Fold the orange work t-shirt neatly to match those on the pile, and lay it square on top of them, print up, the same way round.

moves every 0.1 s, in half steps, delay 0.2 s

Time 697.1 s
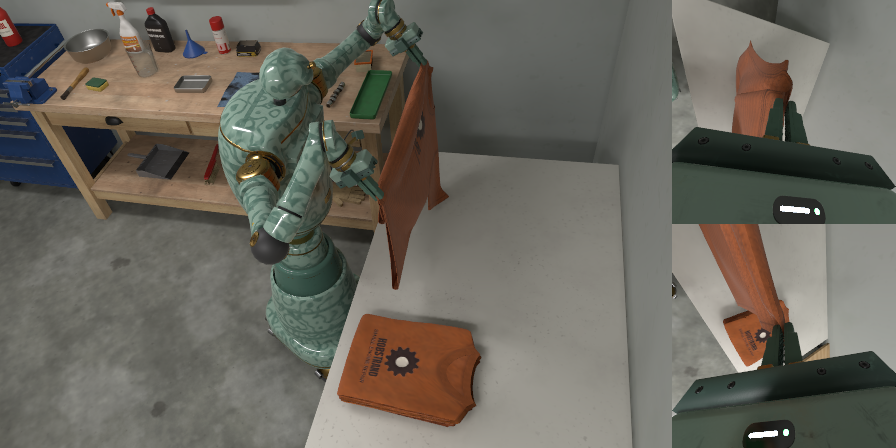C546 R490755516555582484579443478004e424753480 L533755666554583484579444477006e492756729

R439468520496500488500 L439470520496500488500
R437472519496500488500 L439474520496500488500
R439476520497500490500 L439476520497500490500
R442480519497500490500 L441480521497500490500
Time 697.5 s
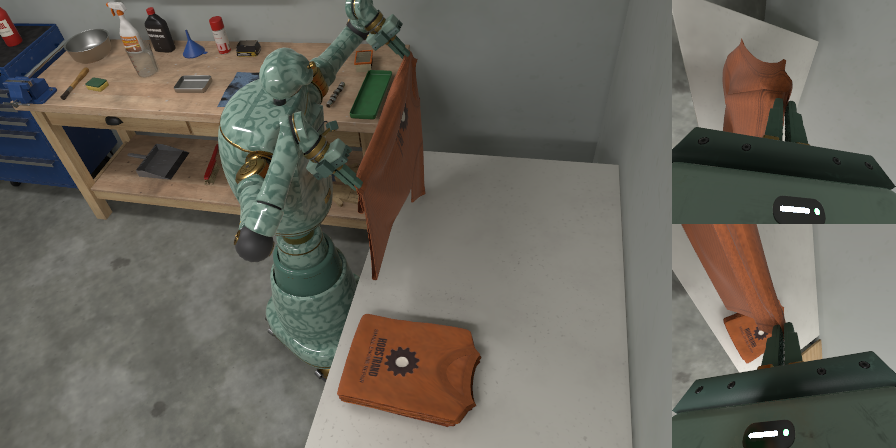C546 R478748520562576482573435479004e415749479 L520749670562576482573435479006e484753735

R442482517497500490500e454488502 L444482520497500490500
R445484516497500490500e456488505 L446486518499500491500
R450488513498500493500e463492503 L451488516498500493500e461496520
R464492512498500495500e467494503 L464490512498500495500e459492519
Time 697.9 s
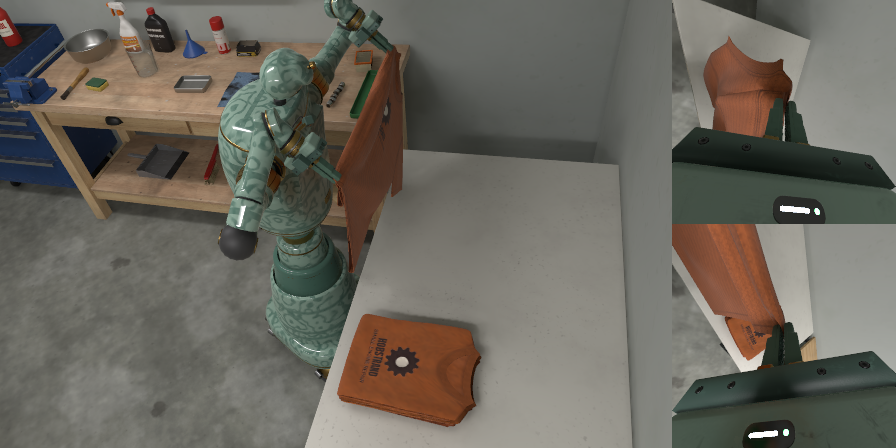C546 R465744524568571480568429481004e406746479 L507745674568571480568429480006e476752739

R474494507500500496500e468494505 L476494508499500497500e465496515
R481496506499500497500e468494505 L481498506499500497500e470498512
R483496504499500497500e468494505 L483496506e472500511
R488498504 Le483502506
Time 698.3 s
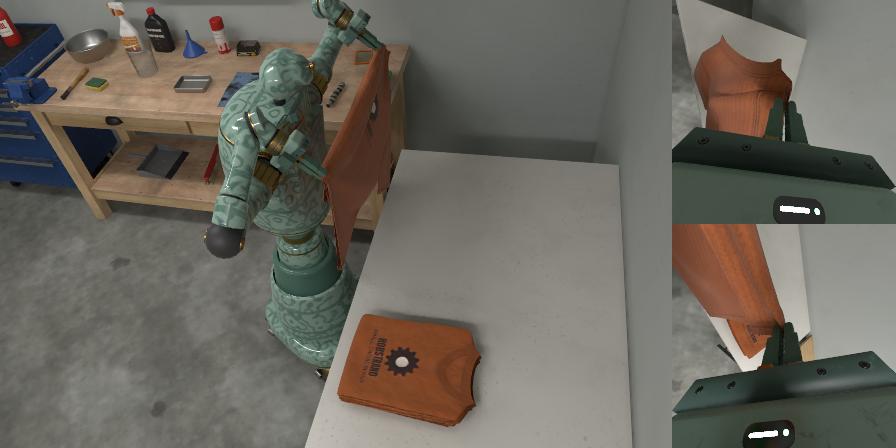C546 R457743526571567480565426482004e398745480 L500743676570568480565427481006e468751743

L495498502501500498500
hold
hold
R498498499
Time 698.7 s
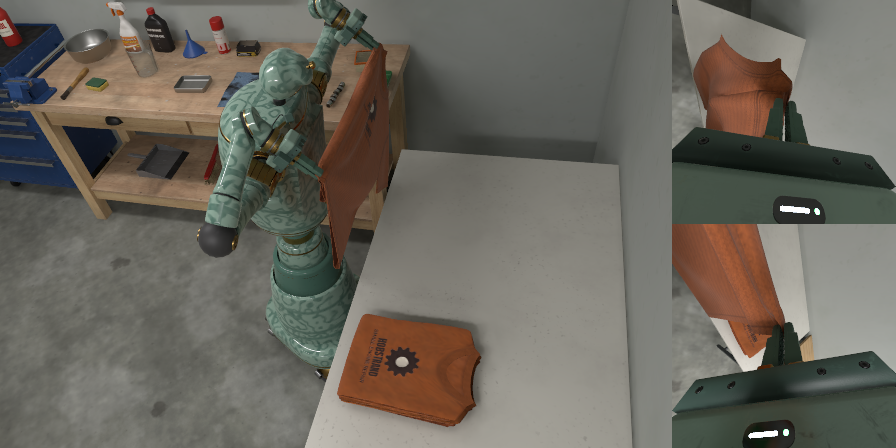C546 R455743527571567479564426482004e394744481 L498743677571567479564426481006e464751744

hold
hold
hold
hold
